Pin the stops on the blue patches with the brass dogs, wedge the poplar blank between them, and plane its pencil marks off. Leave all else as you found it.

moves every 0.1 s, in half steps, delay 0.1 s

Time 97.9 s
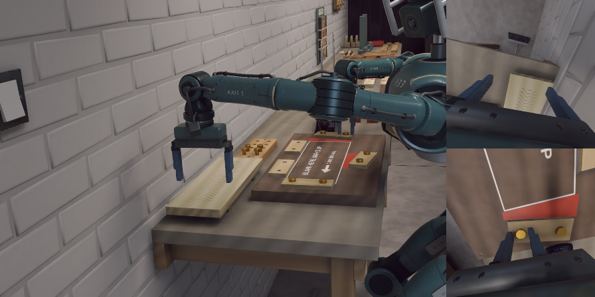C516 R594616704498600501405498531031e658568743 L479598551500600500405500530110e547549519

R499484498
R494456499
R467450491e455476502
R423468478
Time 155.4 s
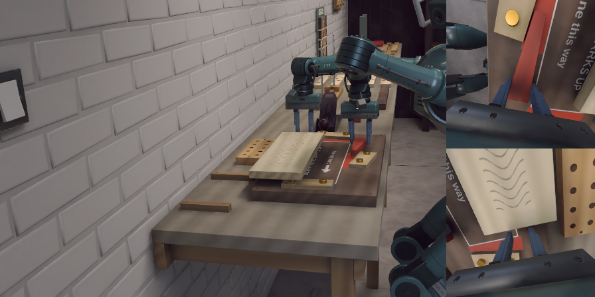C516 R557610697500600500405500530032e611562749 L597617671500600500408500539039e577539603

hold
hold
hold
L500500500500500500511
hold
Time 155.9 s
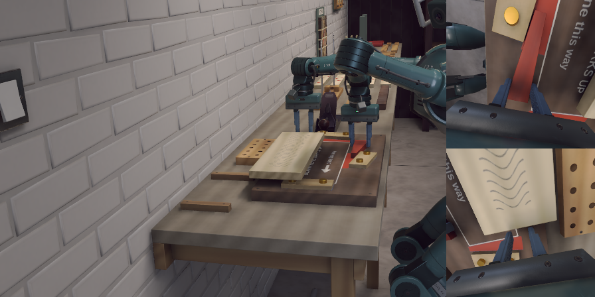C516 R557610697500600500405500530032e611562749 L597618671500600500408500539039e577540603

hold
hold
L500484500
L500454500
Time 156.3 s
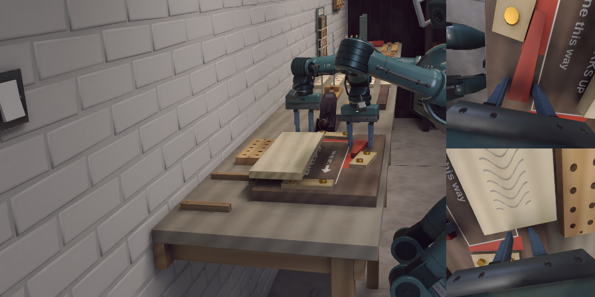C516 R557610697500600500405500530032e611562749 L597618671500600499408500539050e578539603

L485434486e519470465
L463432462
L441448437500498500500
L425474418
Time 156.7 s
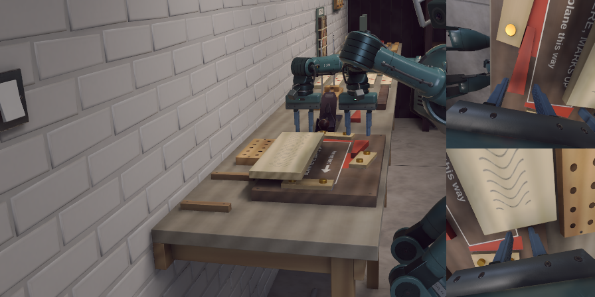C516 R557610697500600500405500530032e611562749 L590604664500600500408500539050e582536591

L415492408500498500500e527530400
L414498406500496500500e531532409
L414498406e532532421
L413500405498496501500e530534432
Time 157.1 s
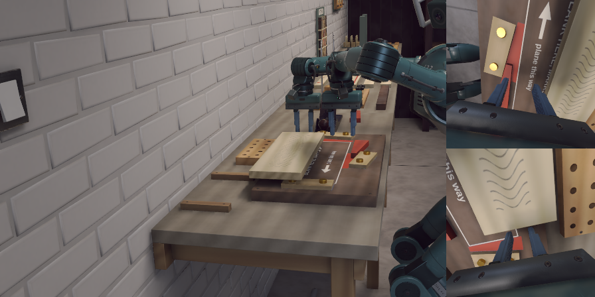C516 R557610697500600500405500530032e611562749 L575603647501600501407500537050e588543571

L413500405e530530442
L414500406498498501500e526528454
L414498409498498501500e523524464
L413498408498496501500e518520473
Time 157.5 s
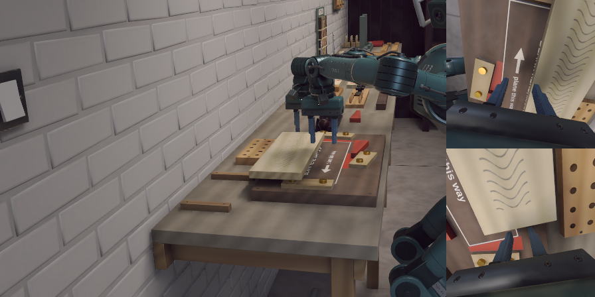C516 R557610697500600500405500530032e611562749 L555603625501600501406501535050e594549561

L413498408e513514481
L414498406498496501500
L413498408
L413498408500498503500
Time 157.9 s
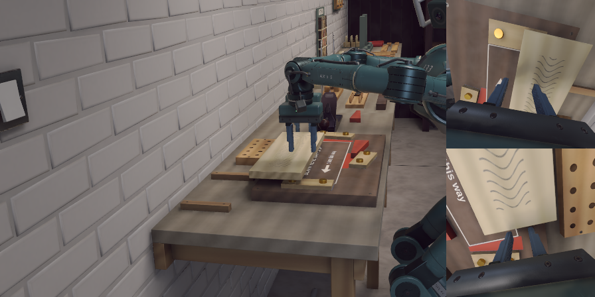C516 R557610697500600500405500530032e611562749 L540602607501600500406501533050e595552558

L416500412500498503500
L423498419498496501500e481498521
L444498444498498501500e482492523
L472498474
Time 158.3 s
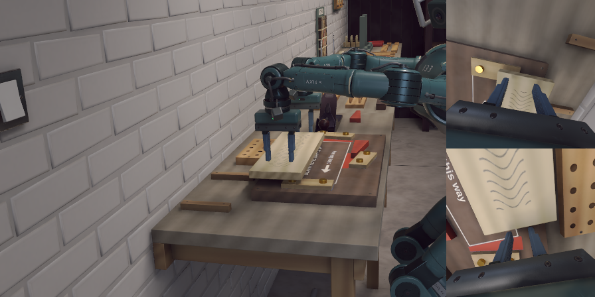C516 R557610697500600500405500530032e611562749 L524602589501600501405501531050e592552561

hold
hold
hold
hold
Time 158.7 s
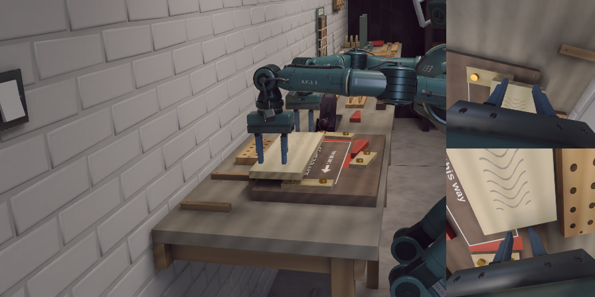C516 R557610697500600500405500530032e611562749 L522602587500600500405500531050e592552562

R498502501 L498518504500500500472
L499536506
R498504501 L500542507
L501536504
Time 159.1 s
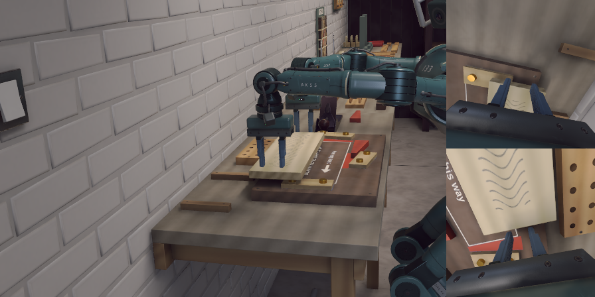C516 R557610697500600500405500530032e611563749 L522606588500600500405500531032e591554562

R499500498502502499500 L502528506
R498500494 L502520506
R496500488500500500500 L503510510
R495500486 L505502514
